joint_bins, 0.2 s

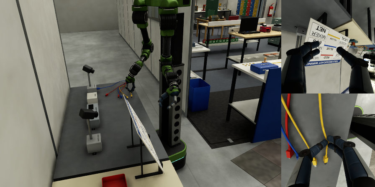R joints -40 -37 113 -38 -53 -114, 249 -151 31, 0 0 -100, -99 16 0, 0, tips 0 -9 146, 12 5 147, -12 5 147. L joints 62 -18 119 -8 -37 -106, 346 588 230, 76 31 -57, -37 93 0, 44, tips 0 31 145, 12 -30 146, -12 -30 147. Torso joints 816. Base. Camera 1042 1612 899, -41 -81 -42, -88 47 -3

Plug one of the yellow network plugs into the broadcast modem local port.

128 129 123 126 131 132 0 128 128 128 128 128 128 128 128 128 128 128 128 128 128 128 89 128 128 128 128 128 128 128 128 128 128 128 128 128
